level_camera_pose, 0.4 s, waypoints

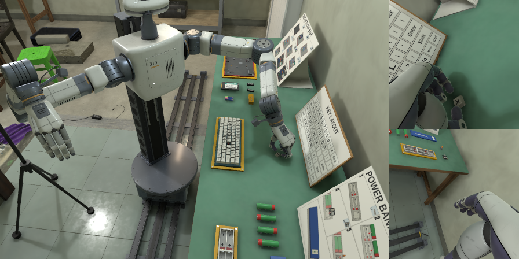R -413 586 580, 0 100 0, 62 0 -78, 96, tips 15 -12 123, 21 106 124, 4 106 125, -13 107 122, -28 104 102. L 340 887 784, -1 100 0, -62 -1 79, 14, tips 17 -26 106, 17 -67 108, 7 -43 75, -10 -40 66, -21 -39 60. Camera 896, -2 68 73, 100 2 0
R397647395500600500562500422096t500500500i500500500m500500500r500500500l500500500 L585722446499600500438499579014t500500500i500500500m500500500r500500500l500500500

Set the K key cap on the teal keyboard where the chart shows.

L585723446500600500439500579014i500500499
